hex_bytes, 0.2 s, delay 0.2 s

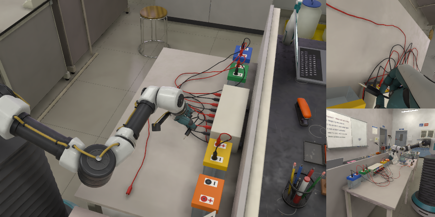R 115 851 825, 71 70 -7, -39 48 79, 0, tips 17 36 106, 19 54 107, 6 45 63, -10 42 56, -22 41 51. Base. Camera 1019, 0 67 74, 100 0 0

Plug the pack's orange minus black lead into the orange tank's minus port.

7DC7F980885F7CB855FFF800800800800800800800800800800800800800800800800800800
